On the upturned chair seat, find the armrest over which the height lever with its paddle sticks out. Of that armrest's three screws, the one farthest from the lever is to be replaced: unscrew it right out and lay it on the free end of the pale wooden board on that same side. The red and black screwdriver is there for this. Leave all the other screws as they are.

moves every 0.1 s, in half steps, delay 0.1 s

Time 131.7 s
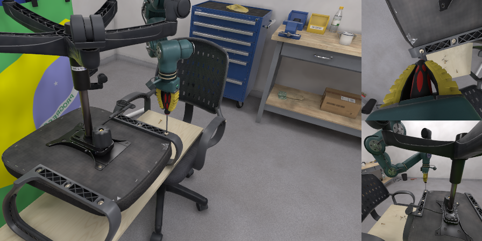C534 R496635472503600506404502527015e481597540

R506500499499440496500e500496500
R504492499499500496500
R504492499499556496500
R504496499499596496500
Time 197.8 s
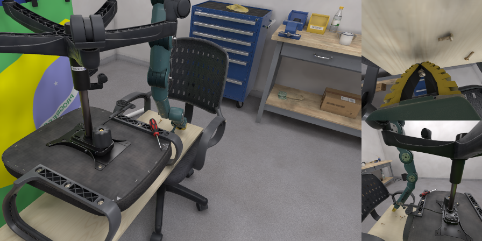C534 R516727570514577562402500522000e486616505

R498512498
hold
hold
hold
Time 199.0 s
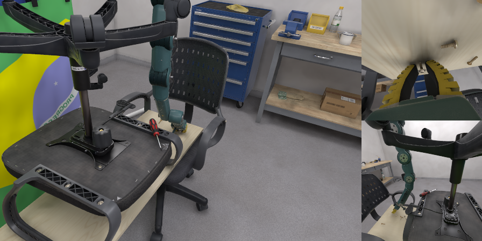C534 R516730570514578562402500522021e487617509

R500500500500500500513
hold
hold
hold
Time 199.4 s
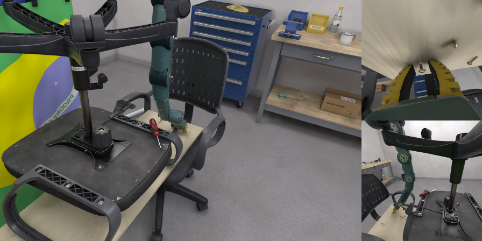C534 R516730570514578562402500522036e487617509

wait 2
R504492499
R509486497
R512488498500500498500e487502504
R511492498500500500500e484502524
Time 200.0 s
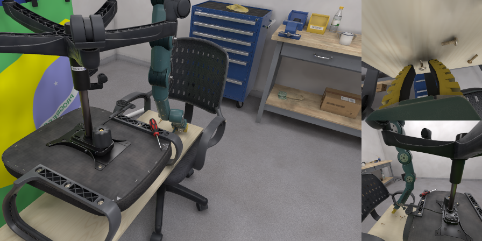C534 R517728570515578561403501522036e485617508

R508494499e485502532
R503498496
R505498497
R509496497
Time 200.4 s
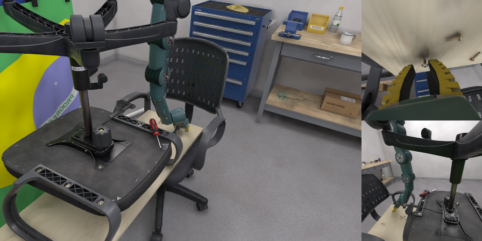C534 R519727569515578561403501523036e483617512

Re509492522
Re512492514
Re512492512
Re512492512
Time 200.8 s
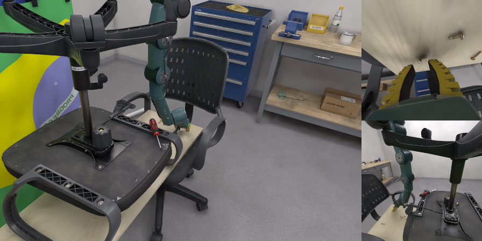C534 R520726569515578561403501522036e483617514

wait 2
R506488503507500497500
R511476508513502494500
R511470508516504490500
R511466506518506491500e493496456
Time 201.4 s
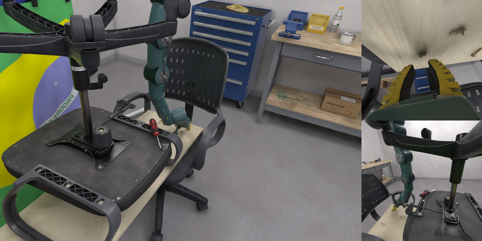C534 R521724570517574565403501523036e481616513

R506468501519508493500e502492450
R497476495517506497500e510490451
R491484492512506500500e511490461
R491490492508506503500e509492473
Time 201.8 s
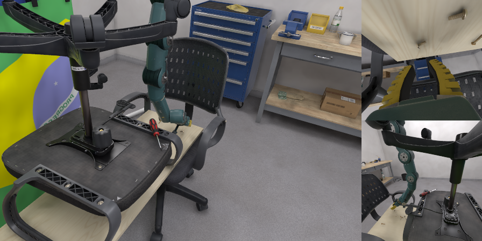C534 R521717570523564573404503527036e481615503

R495496495504504503500e504496487
Re501498496
hold
hold
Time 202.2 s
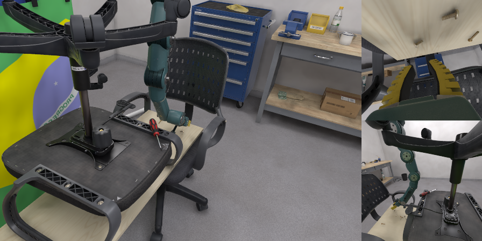C534 R520716569524562575405500530036e483614499

R503482494489502502500
R504460488479504507500
R505440481467506513500
R510426475461510514500
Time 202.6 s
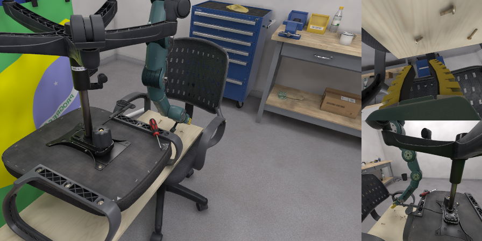C534 R520712568523568570405500531036e480611493

R513416474457512515500
R513416470457512517500
R517420468461516516500
R520426463465520516500
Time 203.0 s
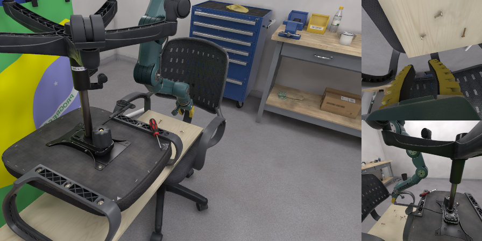C534 R523692561517590540408500540036e473604485

R526430454469524517500
R529434450473530516500
R534440443478538512500
R539446438482542511500
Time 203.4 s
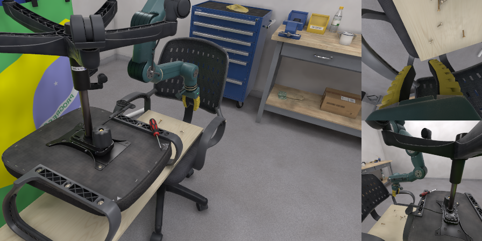C534 R528676551512598517418499558036e467603492

R544450432488546510500
R546452431490550511500
R541456426490550509500
R537460425490548509500
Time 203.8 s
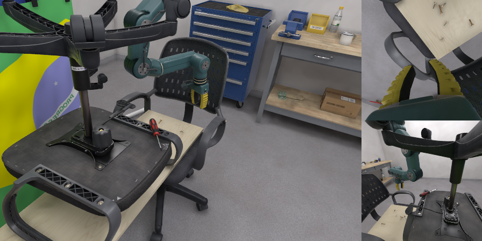C534 R536666538508599507439499580036e464604502

R527464423492548509500
R519468422495546507500
R508474418497546506500
R498480416497546506500
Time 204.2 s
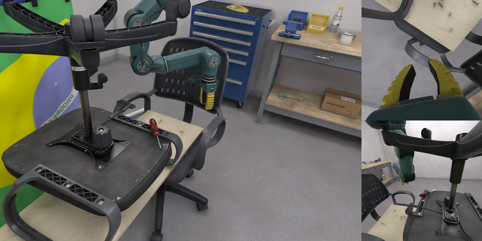C534 R542657521503600502471499596036e466605514

R488486417497546504500
R480490415496548501500
R468494413496550501500
R462498414498550502500
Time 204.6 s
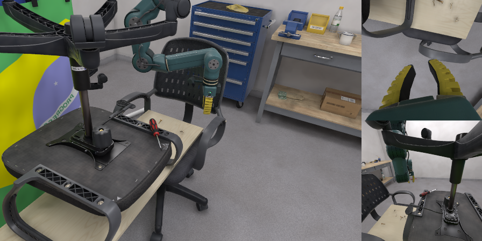C534 R538653500500600501510499599036e468606524

R456502424498548502500
R450502433498546502500
R445502442498542502500
R442502450498540502503
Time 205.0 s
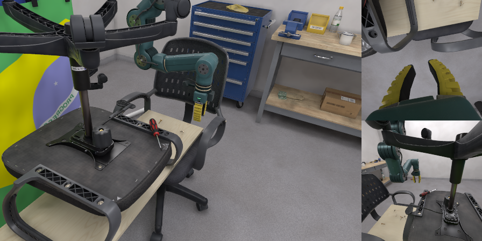C534 R528653485500600501544499590036e470606531

R436504461498538502500
R430504470498536502500
R426504482498536502500
R423504489498538502504
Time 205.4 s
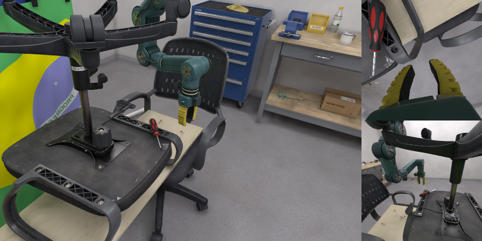C534 R513653477500600501567499574040e471604539

R420506493498540502500
R420506495498542502500
R421504497498544502500
R426504496498544502503
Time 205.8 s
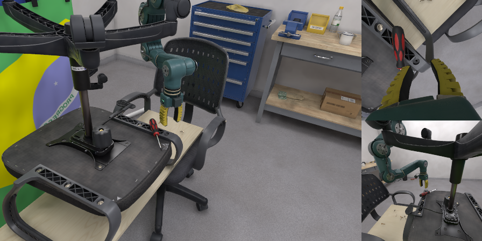C534 R496653476500600501587499550045e476603548

R442506496500536502500
R458504497500524502500
R478502498500514502500
R492502499
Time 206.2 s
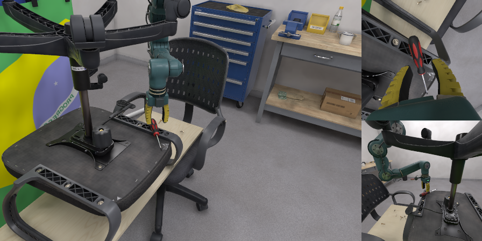C534 R485654476501600501595499530049e482603550

hold
hold
R500514498498500500490
R500526498
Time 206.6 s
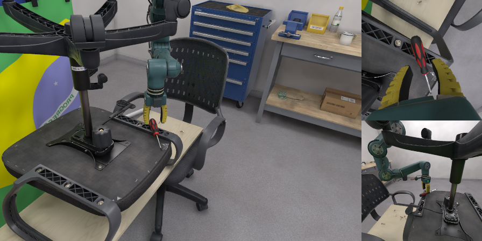C534 R484654476500600500596500527049e483603550

R500530500500500500500
R500530500
R500526498
R500524500
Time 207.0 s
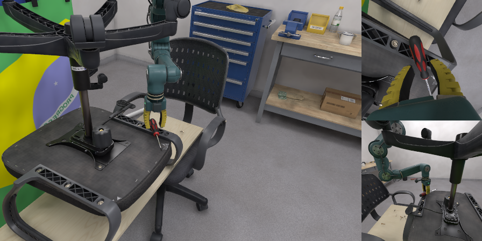C534 R484661475500600500596500527040e483604550

R500522500
R500518500
R500510500
hold
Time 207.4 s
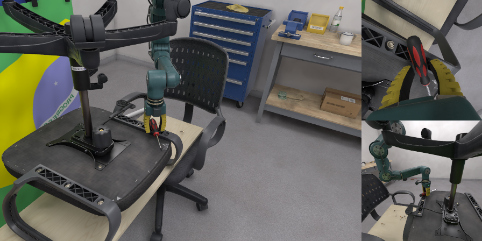C534 R484665475500600500596500527040e483604550

hold
R500500500500500500460
hold
hold
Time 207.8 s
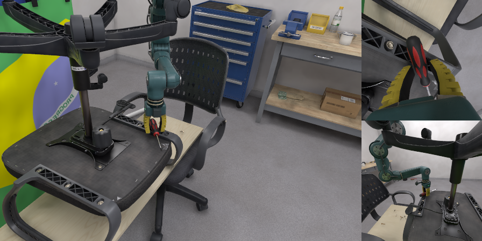C534 R484665475500600500596500527033e483604550

hold
hold
hold
R500476500
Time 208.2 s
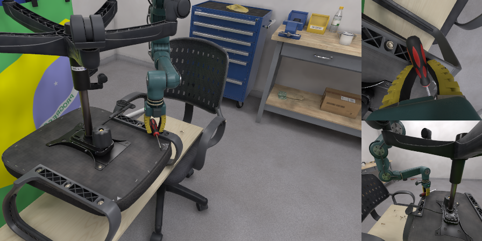C534 R484666475500600500596500527027e483604550

R500454498
R499450496500504500500
R499456494502510500500
R496468485502520500500
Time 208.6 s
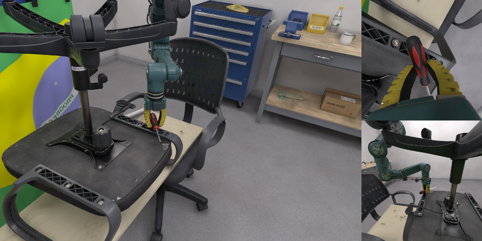C534 R484657475500600500597500525027e483603550

R494482477500528500500
R494490473500534500500
R494492473500536502500
R492492472500536502500
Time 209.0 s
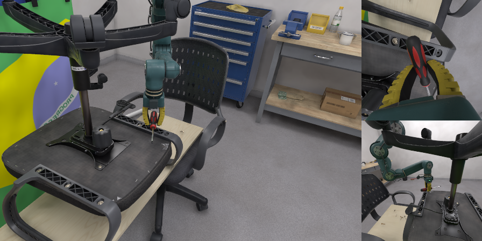C534 R482653469500600500600500499027e485605543

R492492472500536500500
R492492472500536500500
R492492472500538500500
R492494472500538500500
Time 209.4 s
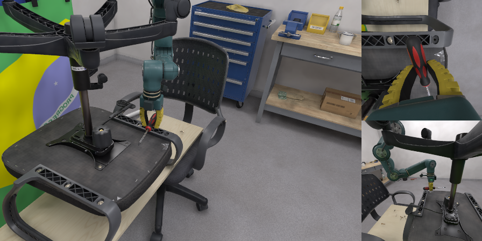C534 R481651463500600500596500471027e487607536

R492492472500536500500
R492492472500536500500
R494492473500536500500
R494492473500536500500
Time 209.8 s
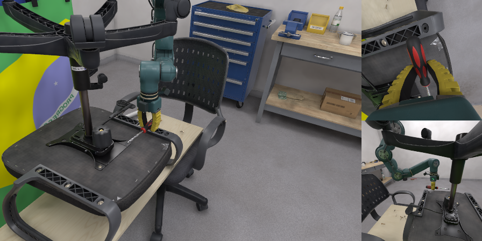C534 R479649457500600500584500446027e488608529

R492492472500536502500
R492492472500536502500
R492492472498536500500
R492492472498536500500
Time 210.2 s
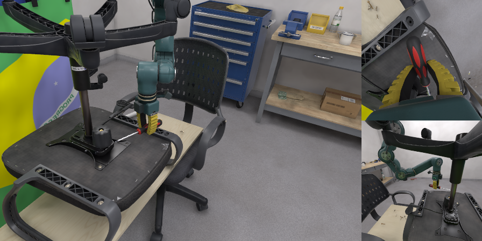C534 R478648452500600500568501427027e489608524

R492492472500536500500
R494492473500536500500
R494492473500536500500
R492492472500536500500
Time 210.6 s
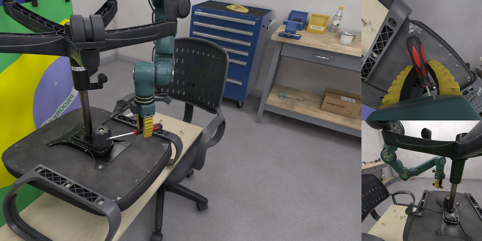C534 R476646445500600500542500409027e489608516

R492492472500538500500
R492492472498538500500
R492492472498536500500
R492494472500536500500
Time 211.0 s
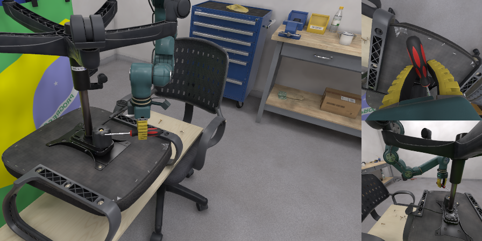C534 R474645439500600500514500401027e489607509

R494492473500536500500
R494492473500536500500
R492492472500536500500
R491494470500536500500
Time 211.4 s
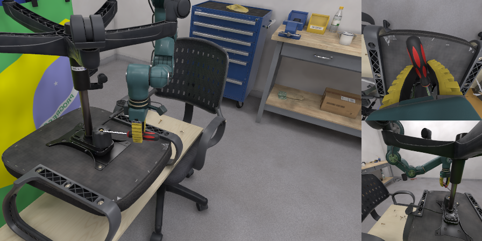C534 R473643433500600500486500401027e489606502

R487498469500536500500
R480504462498534502500
R473510455498532502500
R464518447498532500500
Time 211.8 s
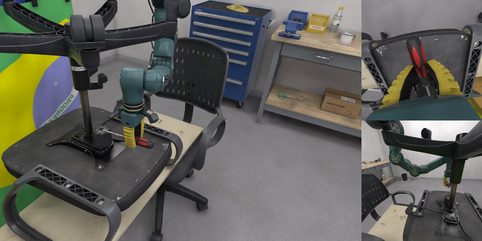C534 R470644426500600500463500407027e488604497

R455526440500532500500
R446534432500530502500
R443540428498528502500
R444542434496526501500
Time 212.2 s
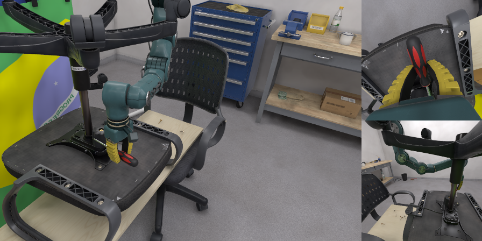C534 R459650412500600501442501419027e485600483

R451542441496522501500
R468542460498514502500
R483542481498508502500
R495546495
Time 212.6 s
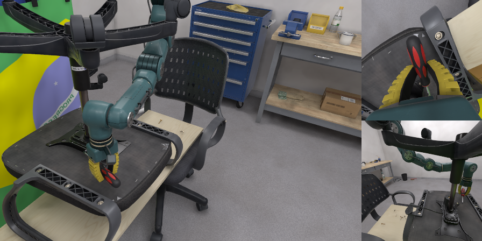C534 R450661401500600501430500428027e479593469

R500546500
R502534498
R502522500
R500512500
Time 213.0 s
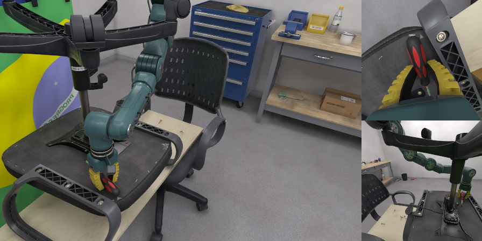C534 R450669401500600500430500428027e479593467

hold
hold
hold
R500500500500500500514
hold
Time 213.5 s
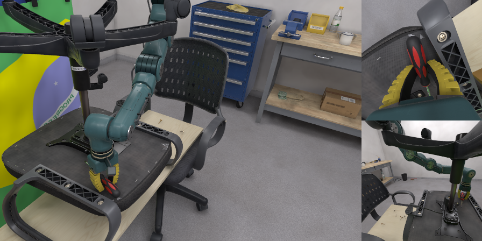C534 R450669401500600500430500428027e479593467

hold
hold
R500496500
R500482500
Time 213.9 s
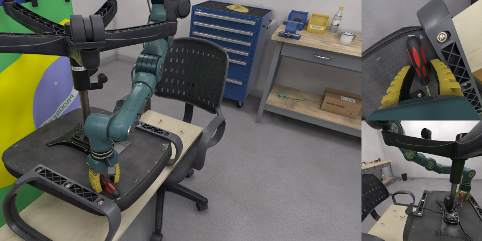C534 R450669401500600500430500428042e479593467

R500466500
R504456501
R510456502500500498505
R526460502
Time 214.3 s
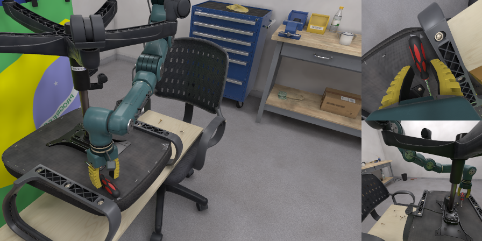C534 R451662401500600499430499428042e479593470

R542462503502500500515
R566464507
R584462510502500500511
R591462511
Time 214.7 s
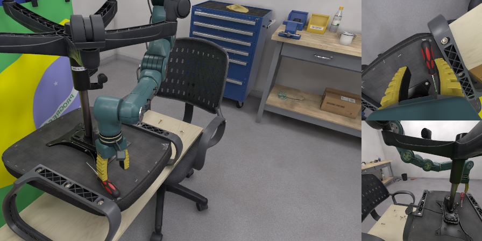C534 R462653402500600500430499428061e486596474

R594462510500500498512
R592464509
R592464509502500498512
R590462509
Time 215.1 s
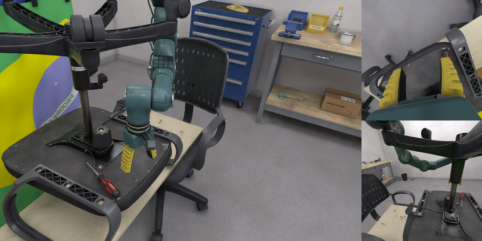C534 R480645404500600499430499428079e491597478

R584464508500500500506
R566474507
R544484503
R522490502
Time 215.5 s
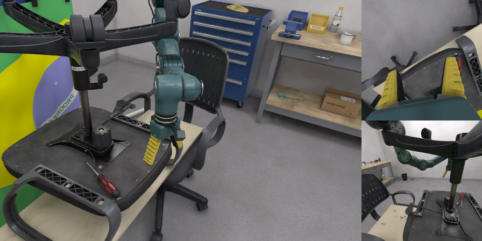C534 R499638406499600499430499428092e499596479

hold
hold
hold
hold
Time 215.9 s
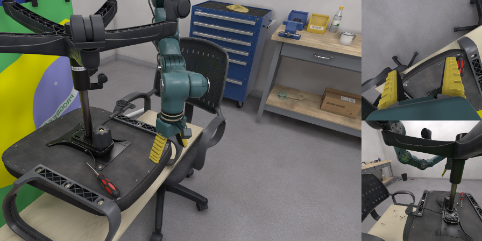C534 R500637406500600500430499428092e499596479

hold
hold
hold
hold
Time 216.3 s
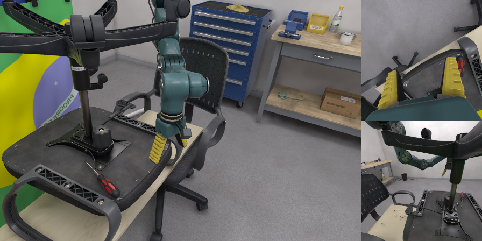C534 R500637406500600500430500428092e499596479

hold
hold
hold
hold
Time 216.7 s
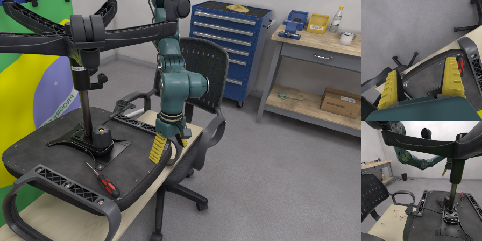C534 R500637406500600500430500428092e499596479

done
